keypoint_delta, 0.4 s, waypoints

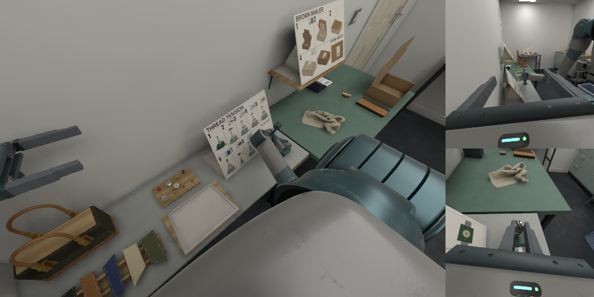R 350 755 603, 72 59 37, 46 0 -89, 22. L -355 340 261, 86 7 50, 51 -12 -85, 128. Camera 831, 0 80 60, 100 0 0

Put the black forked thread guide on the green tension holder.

R500512500510501480490501519 L500500500500500500500500500
